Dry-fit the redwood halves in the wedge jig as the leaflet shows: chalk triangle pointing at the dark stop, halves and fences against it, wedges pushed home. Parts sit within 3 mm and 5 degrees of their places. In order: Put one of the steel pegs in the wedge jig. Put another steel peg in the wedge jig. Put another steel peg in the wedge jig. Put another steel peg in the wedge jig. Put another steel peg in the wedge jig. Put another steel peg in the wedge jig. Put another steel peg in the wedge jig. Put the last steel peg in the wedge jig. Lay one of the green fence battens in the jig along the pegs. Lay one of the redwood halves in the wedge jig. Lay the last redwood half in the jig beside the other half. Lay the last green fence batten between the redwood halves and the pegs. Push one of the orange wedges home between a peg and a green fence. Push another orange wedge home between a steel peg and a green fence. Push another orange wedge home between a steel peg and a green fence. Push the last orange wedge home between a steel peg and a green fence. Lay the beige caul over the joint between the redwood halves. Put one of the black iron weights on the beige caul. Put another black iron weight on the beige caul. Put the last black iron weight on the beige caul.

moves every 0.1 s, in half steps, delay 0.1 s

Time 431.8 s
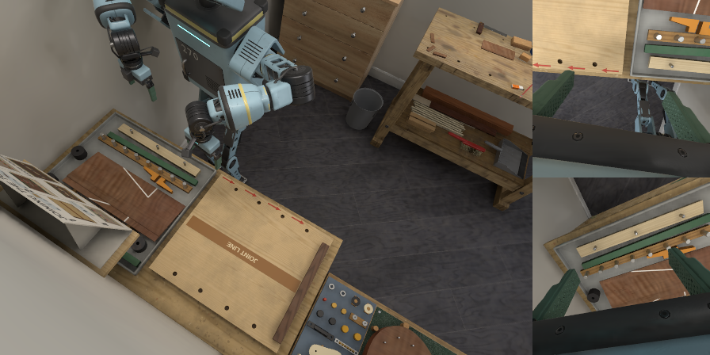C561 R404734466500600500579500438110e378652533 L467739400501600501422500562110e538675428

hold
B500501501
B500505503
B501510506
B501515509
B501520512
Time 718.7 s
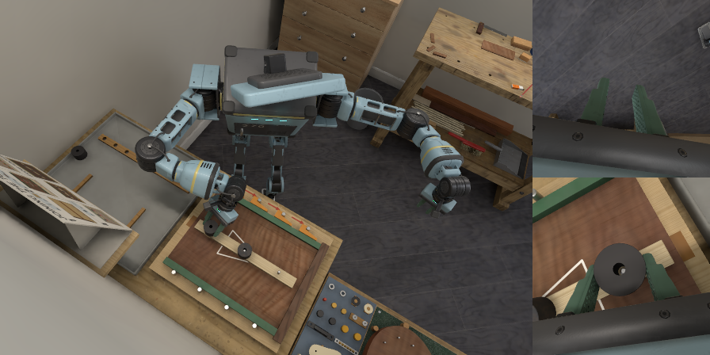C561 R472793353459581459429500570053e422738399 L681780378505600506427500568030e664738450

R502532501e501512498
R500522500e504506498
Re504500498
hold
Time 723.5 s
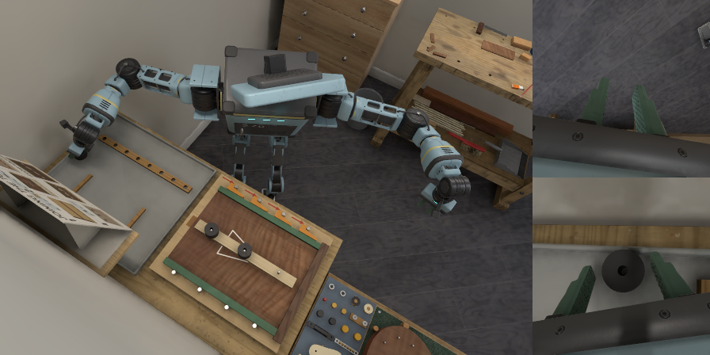C561 R321806440443581515526500597069e381750503 L681780378505600506427500568030e664738450

R502532501
R500514500500500500460
R500504500500500500460
R500502500500500500460
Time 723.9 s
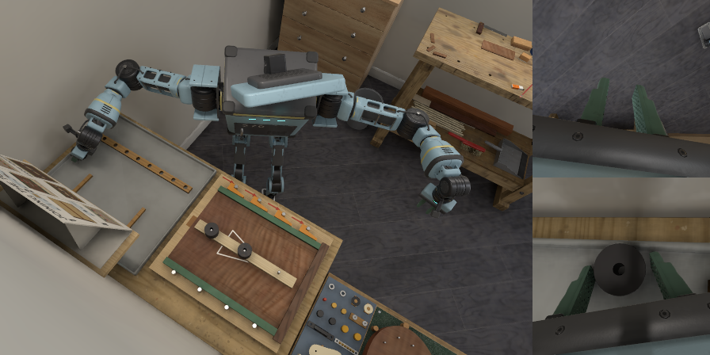C561 R321811440443581515526500597054e381752502 L681780378505600506427500568030e664738450

R500500500500500500460
R500500500500500500490
R500500500500500500490
R500496500500500500490
R500472500
R502442497500498500500
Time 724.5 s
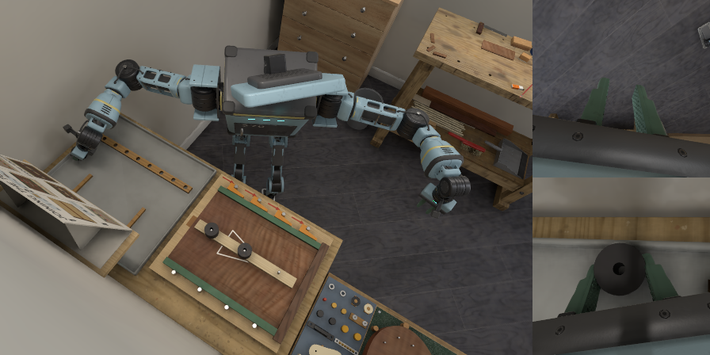C561 R321810440443581515526500597050e381751502 L681780378505600506427500568030e664738450

R523426479499492502500e501498506
R547426456499484502500e498502499
R571444434500476500500
R586466417500472500500
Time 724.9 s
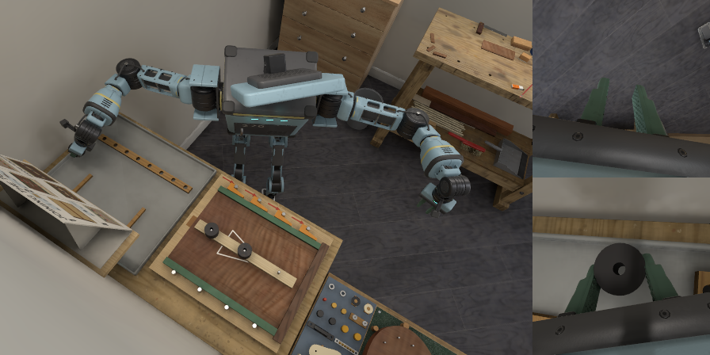C561 R327796434442581510518500598050e381750502 L681780378505600506427500568030e664738450

R592478412499470502500
R593478410500468500500e486494455
R594478413500468500500e485494445
R594478413500470500500e487492439
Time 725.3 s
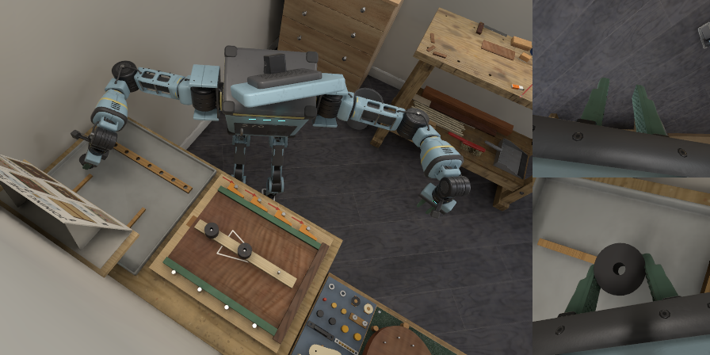C561 R348791415441581496494500600050e378748493 L681780378505600506427499568030e664738450

R594478413500470500500e487488430
R594478413500470500500e491486425
R594478413499468502500
R594478415499468502500
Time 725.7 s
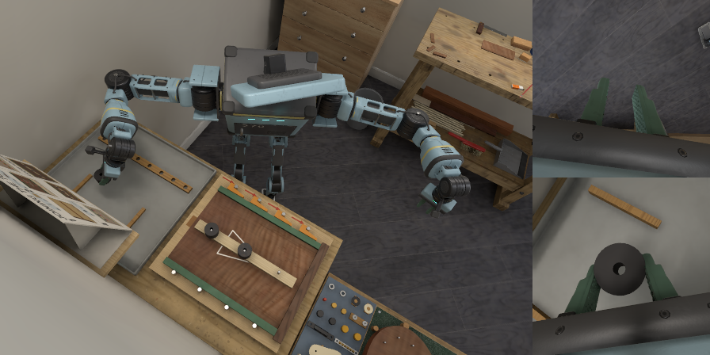C561 R368787396444581483471500596050e375745476 L681780378505600506427500568030e664738450

R596480416500468500500
R598480418500468500500
R601482420500468500500
R603482421498468499500
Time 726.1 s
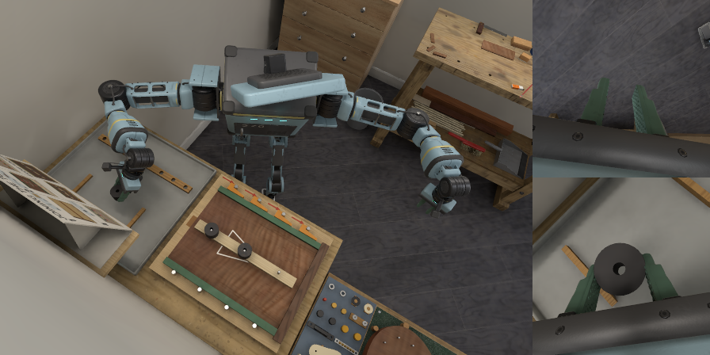C561 R389783377449581470449500586050e377741457 L681780378505600506427500568030e664738450

R603484424498468499500
R606488427500468500500e528478416
R608488431499466502500e534476420
R610488432499466502500e542480420
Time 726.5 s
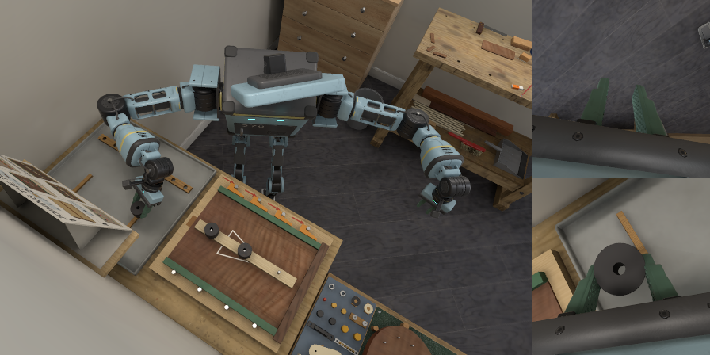C561 R413781360458581459429500571050e384737437 L680780378505600506427499568030e664739450

R612490436498466499500e544484424 Le497502501
R612498439500464500500e549490427
R615498443500464500500e555492428
R618496445498464499500e556492434
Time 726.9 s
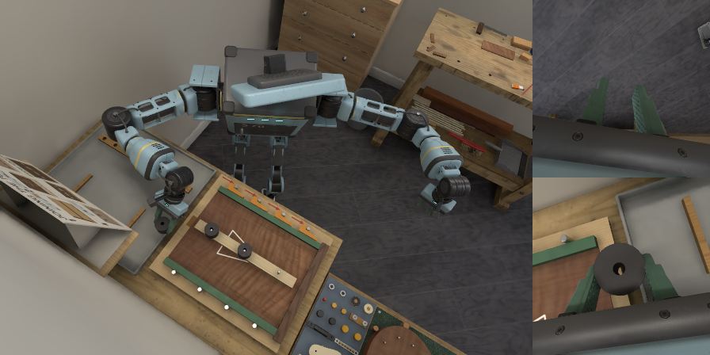C561 R437780346471581449413500549050e395734421 L681780378505600506427500568030e664739450

R618502449498464499500e558494439
R618504452500464500500
R621502456498464499500
R623510460498464499500
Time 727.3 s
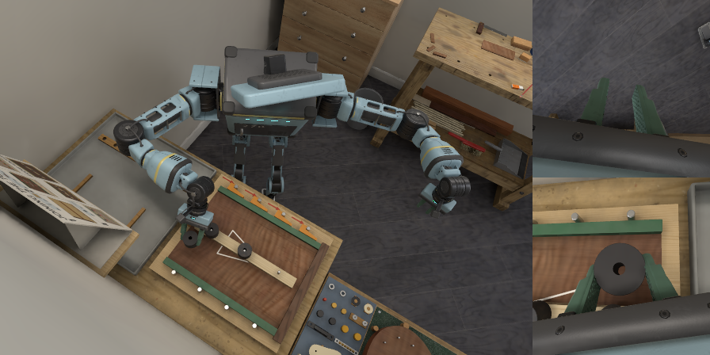C561 R467781334488581443402500521050e409734407 L681780378505600506427500568030e664739450

R624510463497464501500
R623510467499464502500e575502457
R624512470500462500500e577506461
R624514470498462499500e579512465
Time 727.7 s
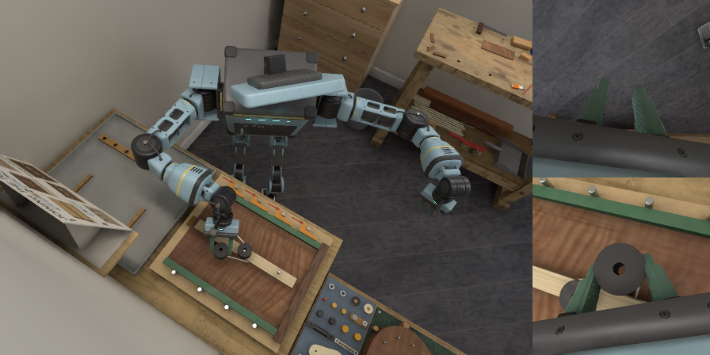C561 R491784327502581442400499496050e426735397 L681780378505600506427500568030e664739450

R622514469498464499500e587514468
R622510469498464499500e591514473
R622512469498464499500e594518479
R616512470498464499500e595520485
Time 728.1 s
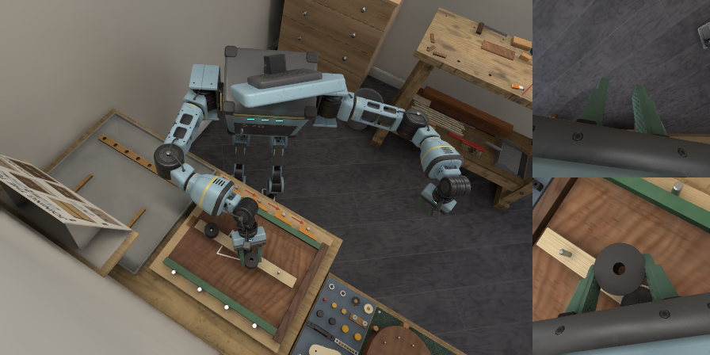C561 R519788320518581445405500469050e446739391 L681780378505600506427500568030e664739450

R598508477498470499500
R573506482498478499500
R538500489498488499500
hold
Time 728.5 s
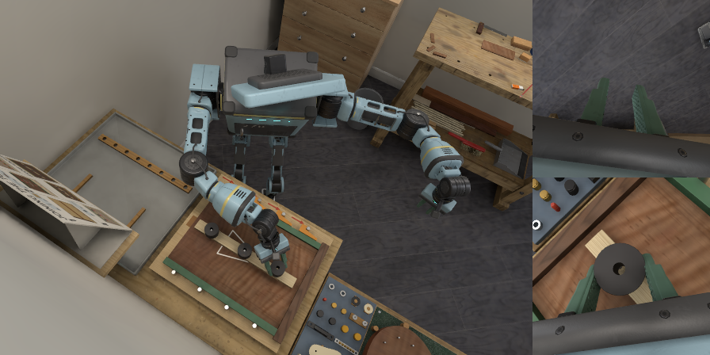C561 R539790316530581449413500450050e461743390 L681780378505600506427500568030e664739450

hold
hold
hold
hold
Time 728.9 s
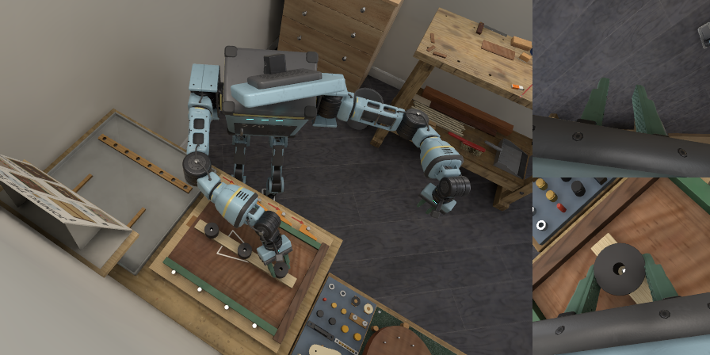C561 R539790315530581449414500450050e461743390 L681780378505600506427500568030e664739450

R498502499
R497508501
R499514502
R500518500
R500528500
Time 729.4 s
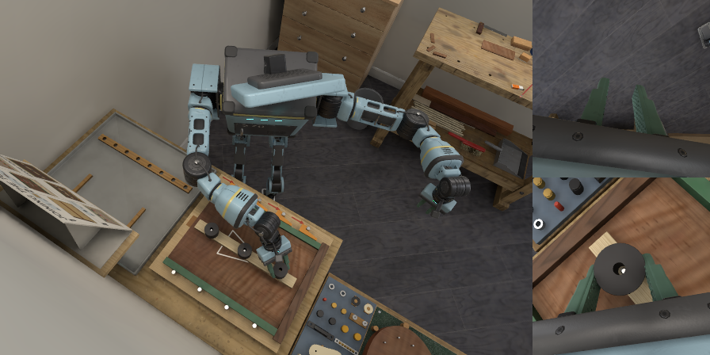C561 R539793315530581449414500450050e461745390 L681780378505600506427500568030e664739450

R499534502
R499522502
hold
hold
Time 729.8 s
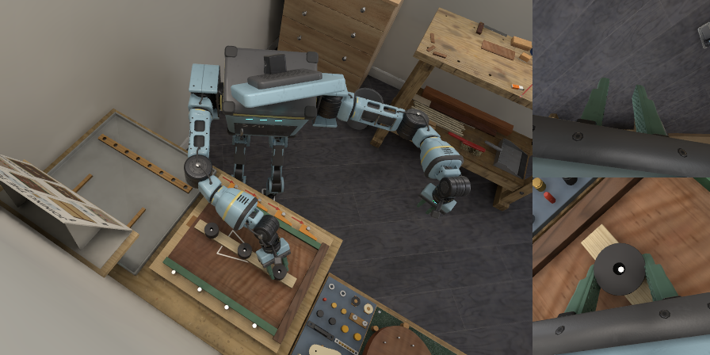C561 R539799315530581449414500450050e461748390 L681780378505600506427500568030e664739450

R500500500500500500518
hold
hold
hold
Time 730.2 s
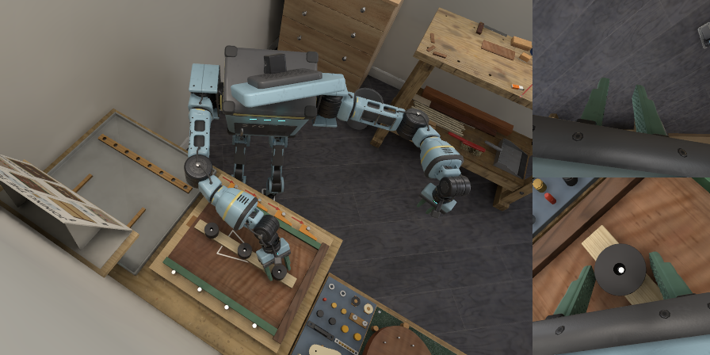C561 R539799315530581449414500450068e462748390 L681780378505600506427500568030e664739450

R499496502
R499466502
R497436505
R485428531e462452500
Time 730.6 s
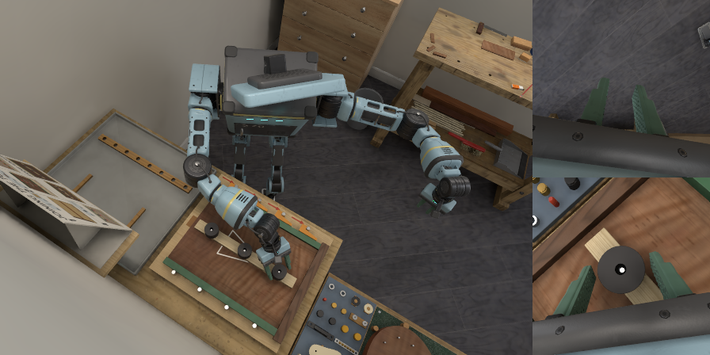C561 R539792316530581449414500450068e460744390 L681780378505600506427499568030e664739450

R471432557e434448503
R461442577
R457452586
R456454588
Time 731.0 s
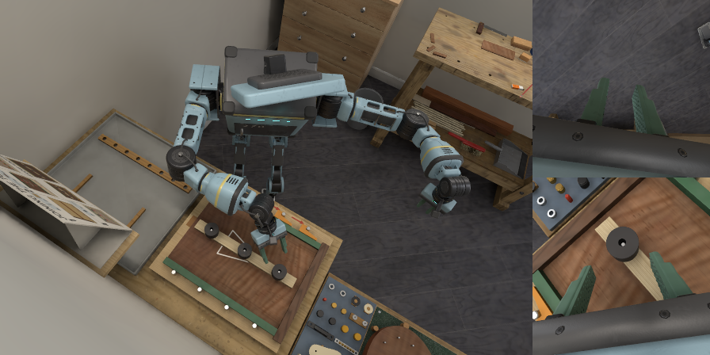C561 R531779331530580449414500450068e444734392 L681780378505600506427499568030e664739450

R458456585
R462464575
R469472561e458474518
R483484534
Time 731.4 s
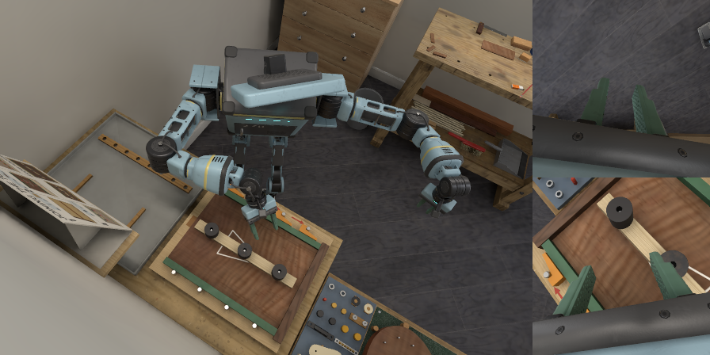C561 R522770347530580449414500450068e431728396 L681780378505600506427499568030e664739450

hold
R502500501
hold
hold
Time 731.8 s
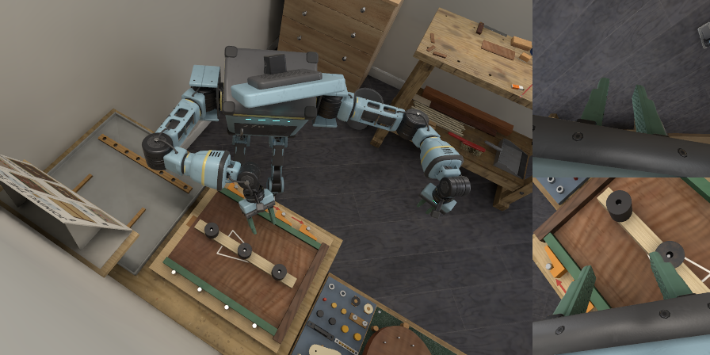C561 R522769349530581449414500450068e431728396 L681780378505600506427499568030e664739450

R500500500
hold
hold
hold
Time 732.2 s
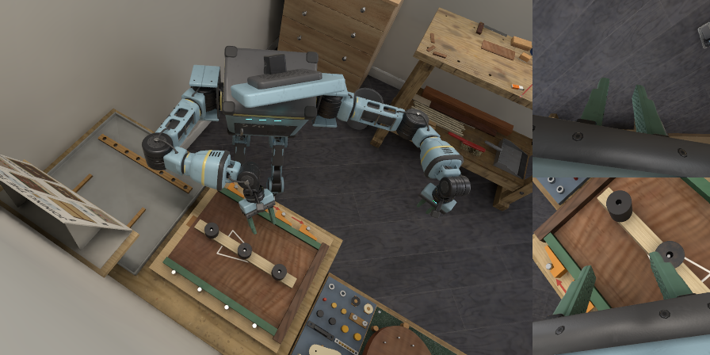C561 R522769349530581449414500450068e431728396 L681780378505600506427500568030e664739450

hold
hold
hold
hold
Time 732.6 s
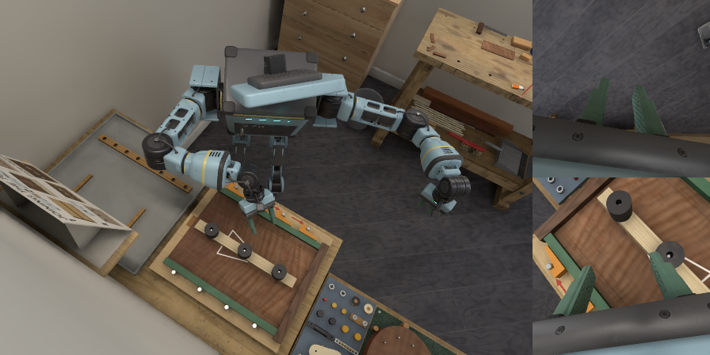C561 R522769349530581449414500450068e431728396 L681780378505600506427500568030e664739450

done
